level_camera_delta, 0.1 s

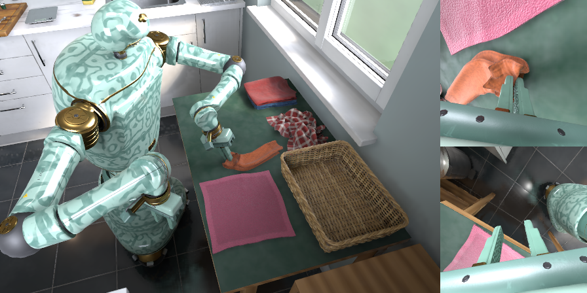R -160 706 398, 1 100 -1, -89 1 46, 36. L 17 821 725, 40 90 -15, -84 43 32, 5. Base. Camera 840, -1 72 69, 100 2 0

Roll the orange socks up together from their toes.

R500500500 L500501499500500500499
